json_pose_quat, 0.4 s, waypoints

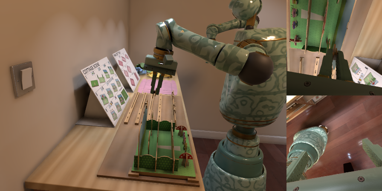R 283 -384 231, -1 0 -100, 0 -100 0, 110. L 376 519 234, 14 4 -99, 95 29 15, 9. Base. Camera 143 1210 461, 35 -88 -32, -92 -39 3
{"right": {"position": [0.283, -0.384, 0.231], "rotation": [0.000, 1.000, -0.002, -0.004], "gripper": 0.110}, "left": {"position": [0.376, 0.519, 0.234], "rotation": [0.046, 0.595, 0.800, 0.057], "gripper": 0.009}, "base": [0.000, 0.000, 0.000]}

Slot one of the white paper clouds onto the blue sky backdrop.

{"left": {"position": [0.368, 0.636, 0.241], "rotation": [0.056, 0.595, 0.799, 0.076], "gripper": 0.000}}
